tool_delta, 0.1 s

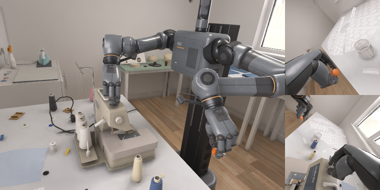R -86 293 637, 0 100 1, 9 1 -100, 10, tips 17 34 123, 25 58 124, 6 63 124, -14 42 56. L 255 361 452, 20 98 0, -20 5 98, 9, tips 15 -25 124, 24 -57 124, 6 -46 63, -14 -43 56. Base. Camera 1312, 2 38 92, 100 -6 0

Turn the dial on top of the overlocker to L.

R501503499499501478490t502519493i499495498m500494497r500500500 L500499501500500500491t503488497i499511496m500500500r500500500
